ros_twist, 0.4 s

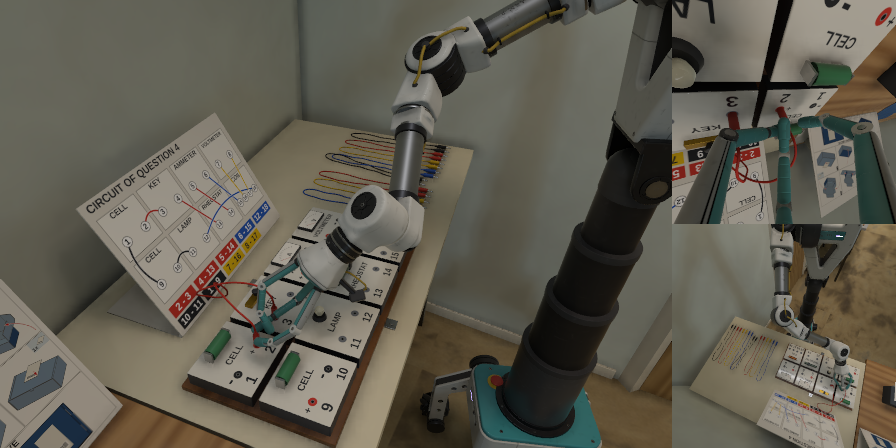R 643 236 80, 67 30 -68, 31 72 62, 22, tips 0 -3 200, 24 15 196, 18 -10 178. Base. Camera 444 753 711, 9 -79 -60, -99 -12 0

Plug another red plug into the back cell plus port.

twist: {linear: {x: 0.000, y: 0.000, z: 0.000}, angular: {x: 0.00, y: 0.00, z: 0.00}}
gripper: {position: 0.021}
thumb: {thumb_x: 0.000, thumb_y: 0.012, thumb_z: -0.016}
index: {index_x: 0.000, index_y: 0.000, index_z: 0.000}
middle: {middle_x: 0.000, middle_y: 0.000, middle_z: 0.000}
cmd_vel: {linear: {x: 0.000, y: 0.000}, angular: {z: 0.000}}
